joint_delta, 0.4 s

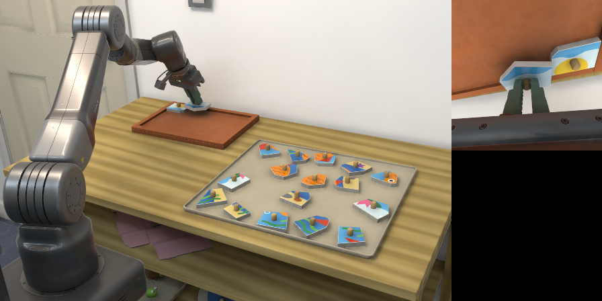R joints -22 65 42 -17 51 -141, 836 191 57, 43 -7 -90, 15 99 0, 11. Torso joints 408. Base. Camera -525 -791 683, 76 49 -44, 52 -85 -5

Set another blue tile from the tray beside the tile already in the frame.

R498500523480467520496 B500500500
